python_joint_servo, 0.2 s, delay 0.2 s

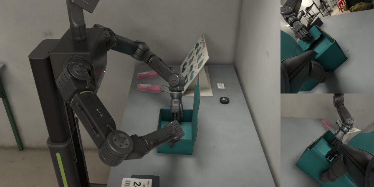R joints 51 48 -80 98 100 -42 -58, 432 -91 55, 0 16 -99, 3 99 16, 48, tips 13 9 104, 18 68 105, 3 72 105, -10 67 102, -23 69 92. L joints 46 44 -73 92 88 -53 -59, 442 128 14, 1 4 -100, 4 100 4, 5, tips 13 -32 103, 17 -48 104, 4 -50 103, -11 -49 101, -23 -54 91. Torso joints 832. Base. Camera 436 -1170 990, -10 84 -53, 99 10 -5
right.servo_j([0.886, 0.832, -1.389, 1.717, 1.747, -0.742, -1.009])
right.gripper.move(0.048)
right.move_thumb(0.013, 0.009, 0.104)
right.move_index(0.018, 0.068, 0.105)
right.move_middle(0.003, 0.072, 0.105)
right.move_ring(-0.010, 0.067, 0.102)
right.move_little(-0.023, 0.069, 0.092)
left.servo_j([0.798, 0.772, -1.281, 1.601, 1.538, -0.930, -1.024])
left.gripper.move(0.005)
left.move_thumb(0.013, -0.032, 0.103)
left.move_index(0.017, -0.048, 0.104)
left.move_middle(0.004, -0.050, 0.103)
left.move_ring(-0.011, -0.049, 0.101)
left.move_little(-0.023, -0.054, 0.091)
torso.move(0.832)
base.move(0.000, 0.000, 0.000)

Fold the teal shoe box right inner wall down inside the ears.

right.servo_j([0.911, 0.803, -1.440, 1.695, 1.637, -0.758, -0.919])
right.gripper.move(0.030)
right.move_thumb(0.014, 0.021, 0.103)
right.move_index(0.017, 0.060, 0.105)
right.move_middle(0.003, 0.065, 0.105)
right.move_ring(-0.010, 0.061, 0.102)
right.move_little(-0.023, 0.063, 0.092)
left.servo_j([0.790, 0.763, -1.284, 1.581, 1.544, -0.927, -1.038])
left.gripper.move(0.001)
left.move_thumb(0.015, -0.048, 0.096)
left.move_index(0.018, -0.042, 0.101)
left.move_middle(0.004, -0.049, 0.103)
left.move_ring(-0.011, -0.047, 0.101)
left.move_little(-0.023, -0.053, 0.091)
base.move(0.000, 0.000, 0.001)
